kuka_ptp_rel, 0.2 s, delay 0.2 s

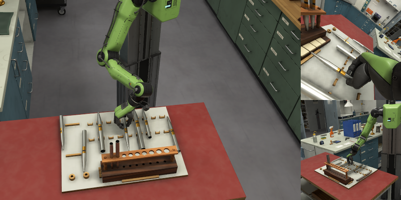R joints -5 28 100 -109 114, 340 -402 972, 5 9 -99, -42 -90 -11, 10, tips 15 33 124, 24 59 125, 5 58 125, -10 36 63. Torso joints 938. Base. Camera 1244 -1009 2167, -56 47 -68, 59 80 6

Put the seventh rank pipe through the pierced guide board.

PTP_REL {A1 -1.08, A2 0.94, A3 1.53, A4 1.77, A5 -3.90}
GRIP(0.0)
